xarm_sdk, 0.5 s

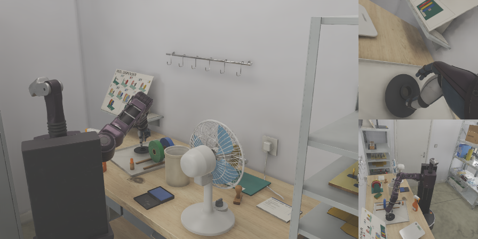R 561 -477 61, 0 0 -100, 87 -50 0, 55, tips 13 5 105, 20 73 105, 6 73 105, -8 34 56, -18 33 50. Base. Camera -1195 55 783, 87 -38 -31, -40 -92 -1
arm.set_servo_cartesian([561.1, -476.5, 61.5, -180.0, 0.1, 60.0])
arm.set_gripper_position(585)
arm.move_thumb(12.6, 5.1, 104.6)
arm.move_index(20.2, 73.1, 105.5)
arm.move_middle(5.6, 73.2, 105.3)
arm.move_ring(-8.3, 33.9, 55.6)
arm.move_little(-18.2, 32.6, 49.5)
base.move(0.0, 0.0, 0.0)

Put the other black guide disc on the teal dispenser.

arm.set_servo_cartesian([560.2, -475.4, 29.4, -180.0, 0.2, 59.9])
arm.set_gripper_position(410)
arm.move_thumb(12.7, 12.4, 104.6)
arm.move_index(20.2, 63.9, 105.5)
arm.move_middle(5.6, 63.4, 105.4)
arm.move_ring(-8.3, 33.9, 54.9)
arm.move_little(-18.0, 32.6, 49.0)
